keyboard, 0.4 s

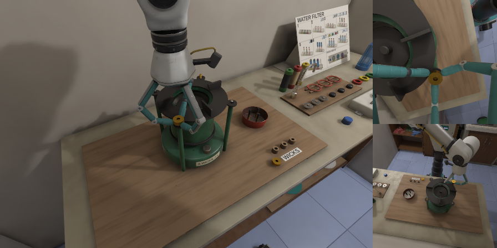R -32 323 322, 0 100 0, -37 0 -93, 25, tips 0 -18 166, 17 10 167, -16 9 167. Camera 1322, -3 69 72, 100 5 0

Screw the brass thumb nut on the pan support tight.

> q31 z5 thumb 0 -4 -1 index 3 2 0 middle -3 3 0
